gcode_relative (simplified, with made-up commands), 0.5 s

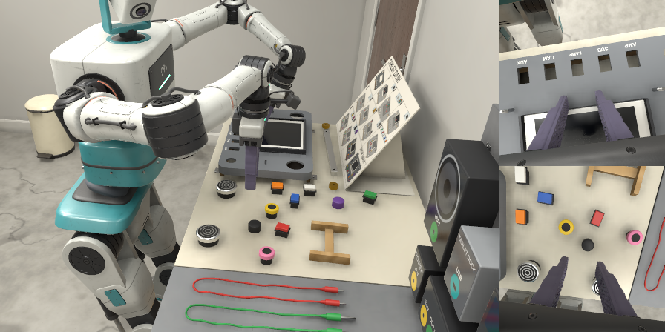R 380 -139 143, 0 0 -100, 0 -100 0, 46. L 361 257 71, -35 0 -94, 0 100 0, 45. Base. Camera 459 -1030 720, -8 85 -52, 99 11 2

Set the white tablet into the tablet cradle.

T1 G91 G1 X-0.5 Y0.0 Z0.2
T2 G91 G1 X15.1 Y2.4 Z22.8 A1.9 B-1.5 C5.6 S33.5
